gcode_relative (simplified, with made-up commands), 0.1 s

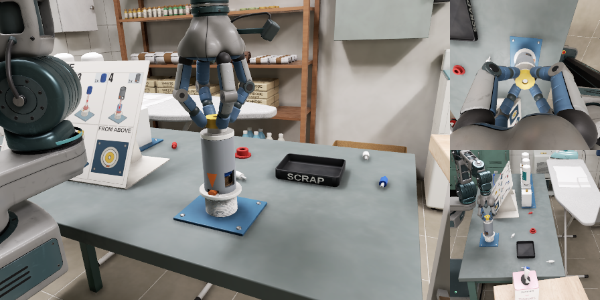R 391 -223 188, 0 0 -100, -79 62 1, 32, tips 0 -26 157, 26 0 158, 0 25 157, -25 0 157. Base. Camera -99 -521 328, 82 47 -33, 48 -87 -5

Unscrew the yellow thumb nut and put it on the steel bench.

G91 G1 X0.0 Y0.0 Z0.0 A-0.2 B-0.2 C11.9 S17.3
M100 (thumb) 0.0 4.3 -2.8
M100 (index) -5.3 0.0 -5.4
M100 (middle) 0.0 -5.3 -5.4
M100 (ring) 5.3 0.0 -5.5
